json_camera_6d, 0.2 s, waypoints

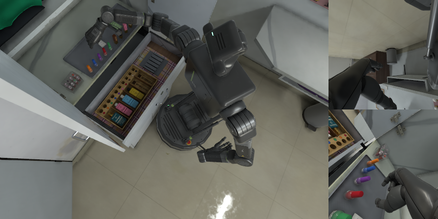R -439 -410 1130, -40 13 91, -55 75 -35, 23, tips 15 21 125, 15 73 125, 6 44 74, -10 40 66, -22 39 60. L 453 227 1295, 73 -67 -9, -51 -45 -73, 96, tips 15 12 123, 21 -106 124, 4 -106 125, -13 -107 122, -28 -104 102. Base. Camera 1815, 7 -29 -95
{"right": {"position": [-0.439, -0.410, 1.130], "rotation": [0.731, 0.642, 0.229, -0.553, 0.755, -0.353], "gripper": 0.023, "thumb": [0.015, 0.021, 0.125], "index": [0.015, 0.073, 0.125], "middle": [0.006, 0.044, 0.074], "ring": [-0.010, 0.040, 0.066], "little": [-0.022, 0.039, 0.060]}, "left": {"position": [0.453, 0.227, 1.295], "rotation": [-0.453, -0.584, 0.674, -0.509, -0.451, -0.733], "gripper": 0.096, "thumb": [0.015, 0.012, 0.123], "index": [0.021, -0.106, 0.124], "middle": [0.004, -0.106, 0.125], "ring": [-0.013, -0.107, 0.122], "little": [-0.028, -0.104, 0.102]}, "base": [0.000, 0.000, 0.000]}

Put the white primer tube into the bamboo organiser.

{"right": {"position": [-0.464, -0.456, 1.151], "rotation": [0.696, 0.666, 0.267, -0.570, 0.739, -0.360], "gripper": 0.022, "thumb": [0.015, 0.021, 0.125], "index": [0.015, 0.073, 0.125], "middle": [0.006, 0.044, 0.075], "ring": [-0.010, 0.041, 0.066], "little": [-0.021, 0.039, 0.060]}, "left": {"position": [0.453, 0.227, 1.295], "rotation": [-0.453, -0.585, 0.673, -0.508, -0.451, -0.734], "gripper": 0.096, "thumb": [0.015, 0.012, 0.123], "index": [0.021, -0.106, 0.124], "middle": [0.004, -0.106, 0.125], "ring": [-0.013, -0.107, 0.122], "little": [-0.028, -0.104, 0.102]}, "base": [0.000, 0.000, 0.001]}
